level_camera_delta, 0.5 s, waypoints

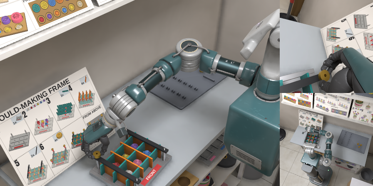R -156 940 870, 1 100 1, -98 1 -18, 18, tips 14 31 123, 24 64 125, 6 64 124, -10 41 57, -21 40 52. Base. Camera 1034, 0 61 79, 100 1 0

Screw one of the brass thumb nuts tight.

R499499499501583501486t502508498i499496499m500496499r500502499l500502498 B500500500
